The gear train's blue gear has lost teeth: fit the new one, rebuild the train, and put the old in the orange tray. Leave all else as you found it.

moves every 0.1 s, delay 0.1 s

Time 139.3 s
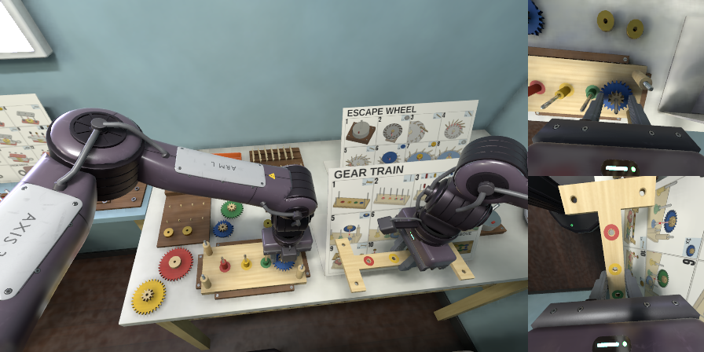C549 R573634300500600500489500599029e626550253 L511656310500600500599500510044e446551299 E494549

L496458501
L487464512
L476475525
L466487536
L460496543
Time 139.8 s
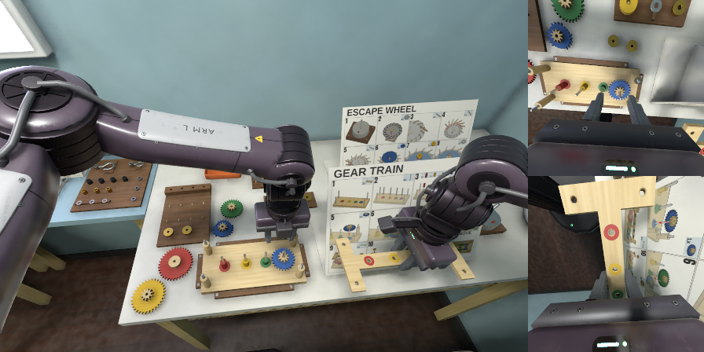C548 R573634300500600500489500599029e626550253 L505637317500600501599500510044e439539298 E494549

L458499545
L459499545
L459499545
L460503544
L465516538
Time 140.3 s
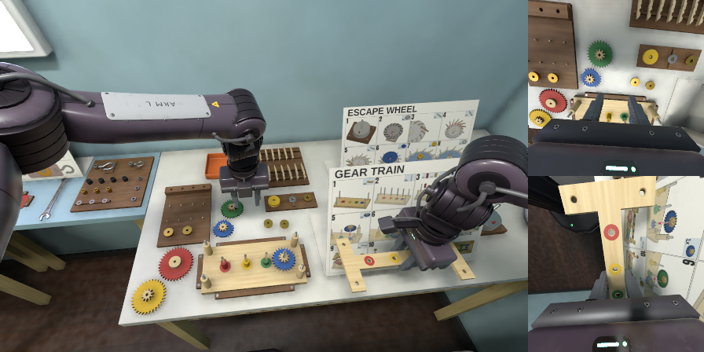C549 R574634300500600500489500599029e626550252 L484636341500600500600500510044e430538297 E494549

L472529529
L484533515e512520504
L494528504
L499515499
L500504497
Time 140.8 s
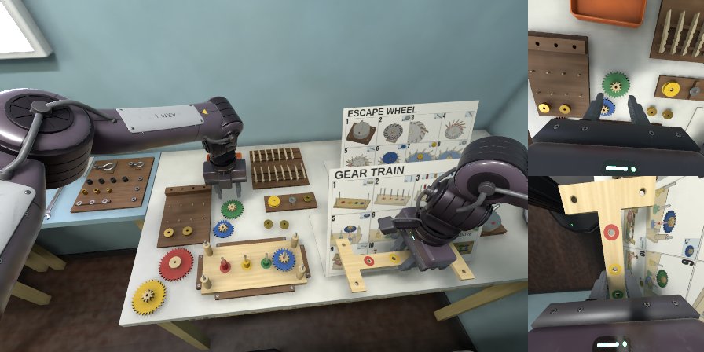C549 R574634300500600500489500599029e626550252 L472650355500600500600500510044e433547298 E494549

hold
hold
L498509499
L498518499
L499524499
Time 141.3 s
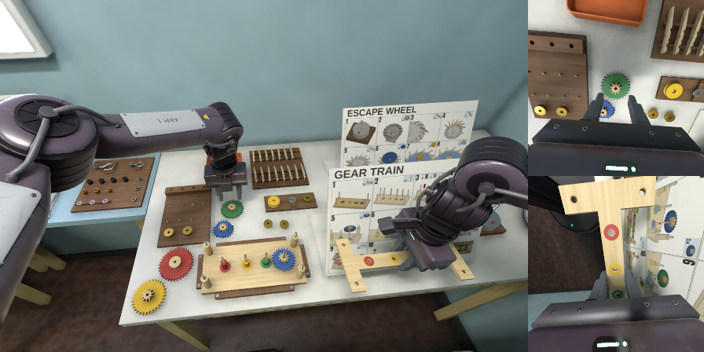C549 R574634300500600500489500599029e626550252 L472652355500600500599500510044e433549299 E494549

L499526499
L499523498
L499516498
L499507499
hold
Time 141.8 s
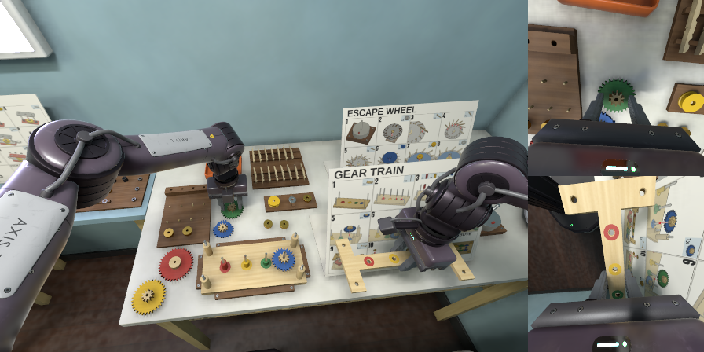C549 R574634300500600500489500599029e626550252 L472665355500600500599500510044e437557299 E494549

L499499498
L499499498500500500476
hold
hold
L499500498
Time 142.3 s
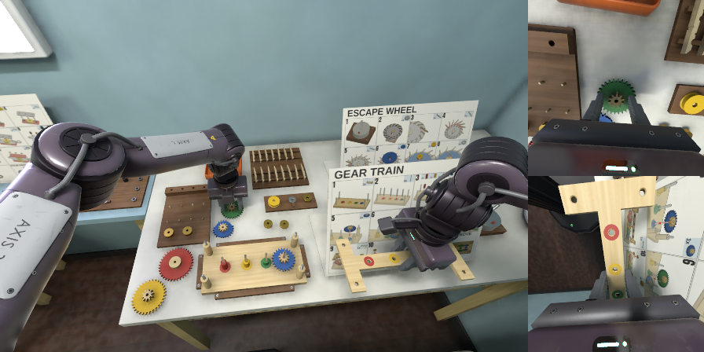C549 R574634300500600500489500599029e626550252 L472665355500600500599500510044e437558299 E494549

hold
hold
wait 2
L499484498500500500490
L500467498
L501450494
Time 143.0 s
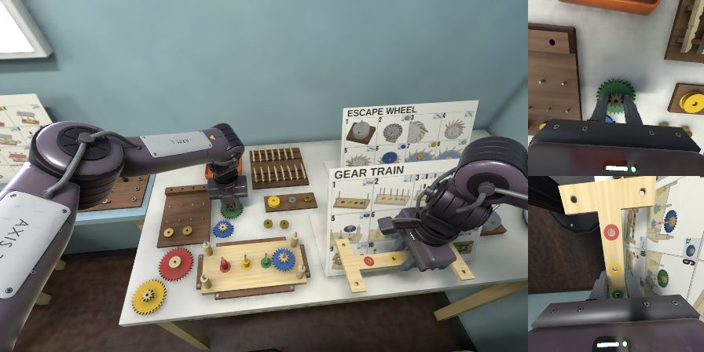C549 R574634300500600500489501599029e626550252 L472663355500600500600500510027e436556299 E494549

L503443485
L508453468
L514470450
L518486440
L519495437
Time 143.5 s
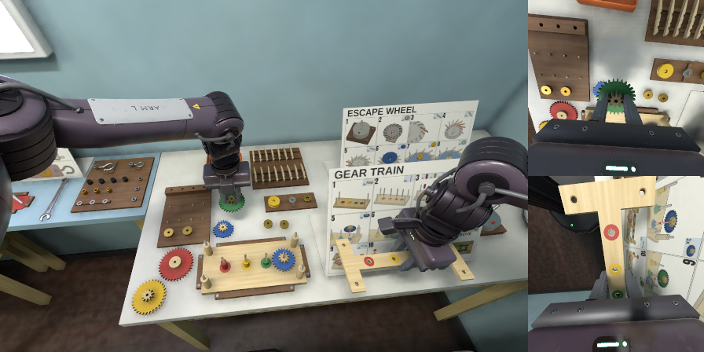C549 R574634300500600500489500599029e626550252 L476639342500600501599500510027e424540296 E494549

L520500436
L519501439
L514503451
L509504467e505503502
L505502483e504500501
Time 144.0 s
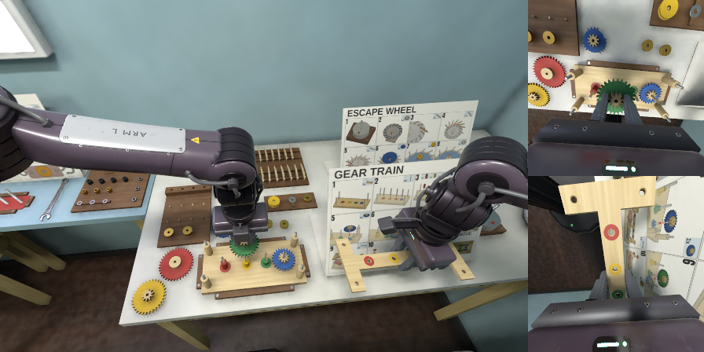C549 R574634300500600500489500599029e626550253 L486639311500600501599500510027e420541295 E494549

hold
hold
hold
L510503501
L521506503500501500500
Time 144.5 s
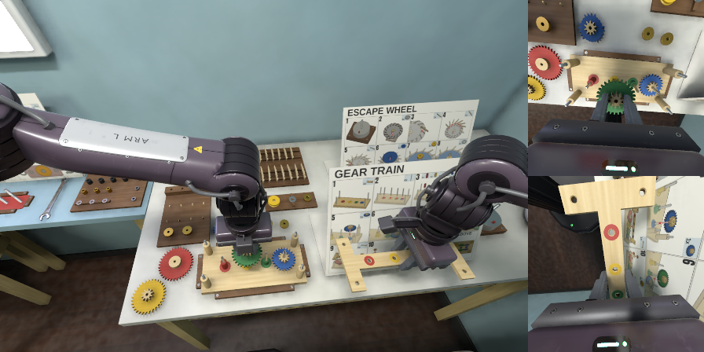C549 R574634300500600500489501599029e626550253 L487639307500600500599500510027e421540295 E494549

L526508505
L524508505
L514510502
L503511500
L498507498
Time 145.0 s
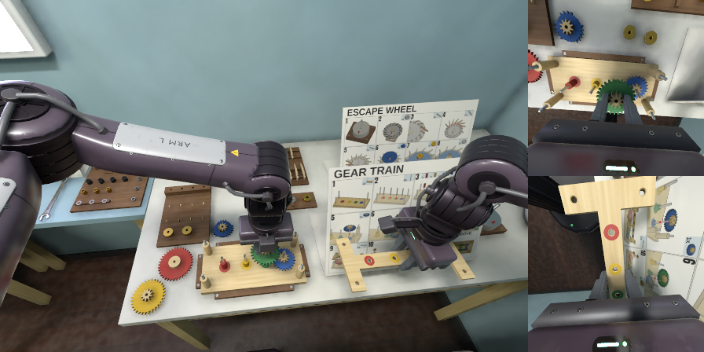C549 R573634300500600500489501599029e625550252 L498644309499600500600501509027e432544298 E494549

hold
hold
hold
hold
hold
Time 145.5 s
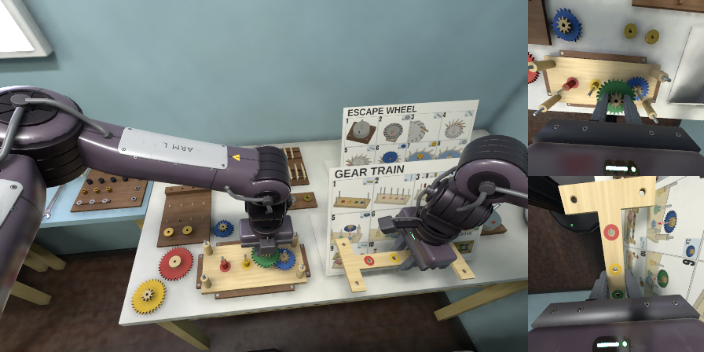C549 R574634300500600500489500599029e626550253 L499646309500600500600500509027e432545298 E494549

L498509499
L498518499
L498519499
L499515499
L499512499
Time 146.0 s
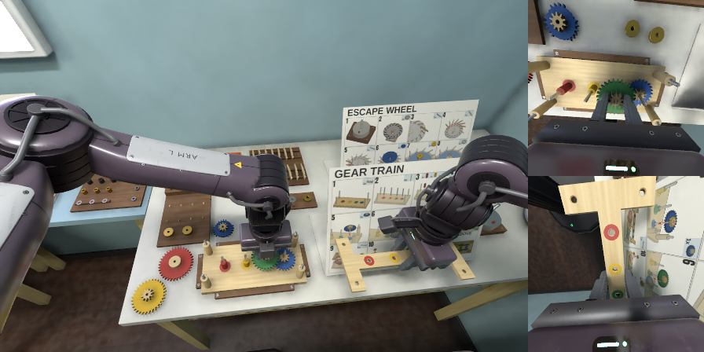C549 R574634300500600500489500599029e626550253 L498651309500600500600500509027e433549299 E494549

L500509499500500500517
L500505499
L499502499
hold
hold
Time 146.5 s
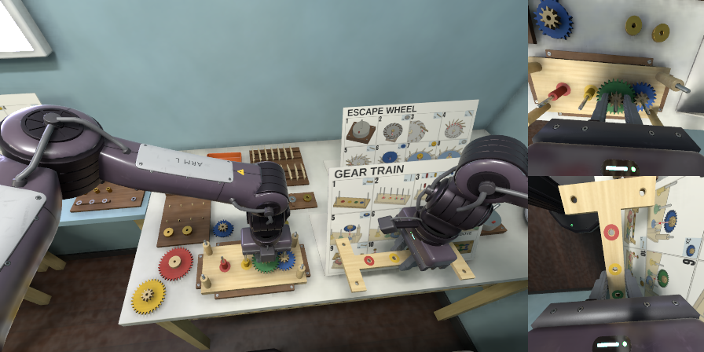C549 R574634300500600500489500599029e626550253 L499656310500600500600500509027e434551299 E494549

hold
hold
hold
L499485499
L499470499e496480499
L498460499
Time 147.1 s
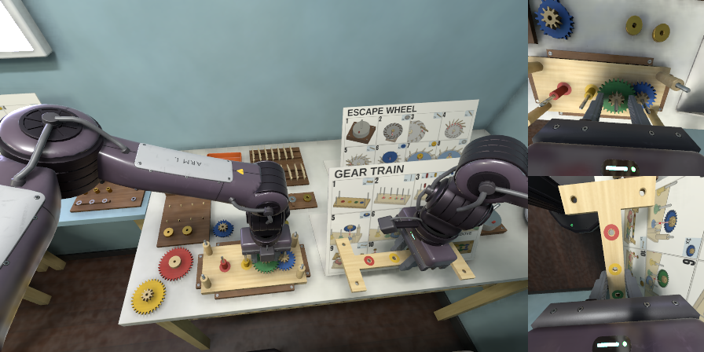C549 R574634300500600500489501599029e626550252 L499654309500600500600500509044e434550299 E494549

L494458496
L476468492
L456482488
L444493485
L439498483e445493478
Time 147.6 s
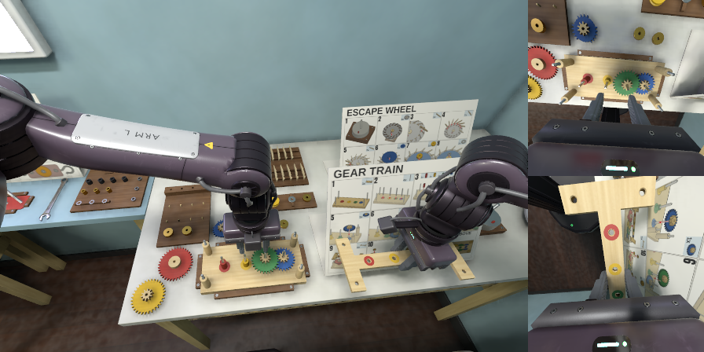C549 R573634300500600500489500599029e625550253 L488636307500600500600500509044e420539295 E494549

L438500482
L440499482
L440499482
L439500482
L439501483500499500500e455503448
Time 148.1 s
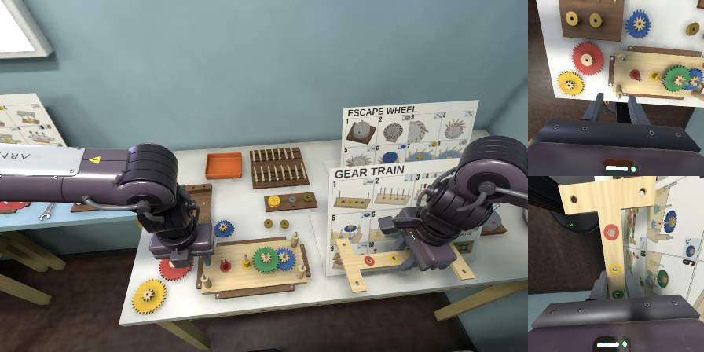C549 R574634300500600500489500599029e626550252 L456636298500600500600500509044e391538278 E494549

L440503483
L448515485
L458529488
L476533493
L492528497e498516499
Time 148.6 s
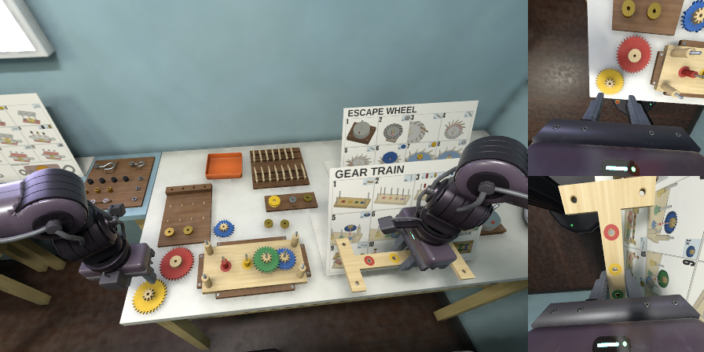C548 R574634301500600500489500599029e627550253 L427643290501600500599499510044e372544252 E494549

L500516500
hold
L500499499
hold
L500501498
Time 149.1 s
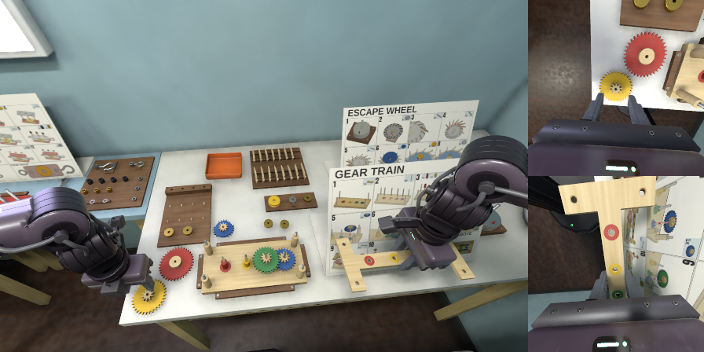C549 R574634300500600499489501599029e626550253 L425651290500600500600500510044e371548251 E494549

L500508499
L500517499e501511505
L499524499e502513506
L499526498501501500500e503511507
Re501499501 L499522498e504508507
